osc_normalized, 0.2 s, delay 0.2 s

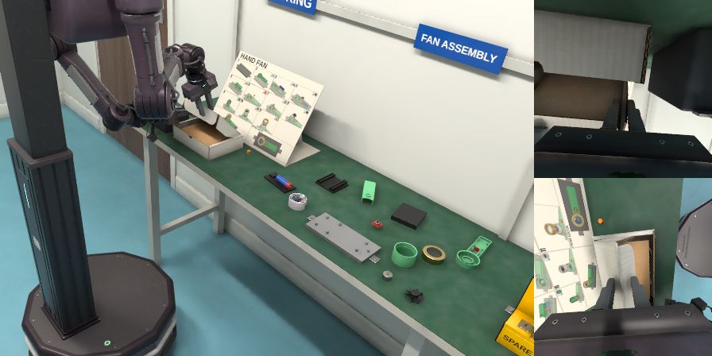R 435 -17 148, 31 0 -95, -95 -1 -31, 27. L 439 97 99, 98 3 -17, -3 100 -2, 14. Base. Camera -482 -1191 829, 62 58 -53, 72 -69 9

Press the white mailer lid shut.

[0.000, 0.000, 0.000, 0.000, 0.000, 0.000, 0.55, -0.206, 0.040, 0.077, 0.000, 0.000, 0.000, 0.74, 0.000, 0.000, 0.000]
